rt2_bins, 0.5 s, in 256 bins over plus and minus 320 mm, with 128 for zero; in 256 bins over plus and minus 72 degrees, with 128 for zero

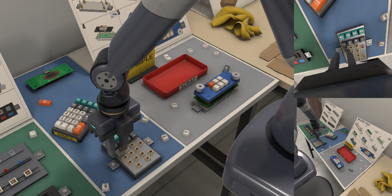R 390 249 855, -3 3 -100, -11 -99 -3, 24. Base. Camera -10 604 1477, 49 -57 -66, -76 -65 0

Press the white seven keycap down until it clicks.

0 129 129 121 128 126 128 199 128 128 128
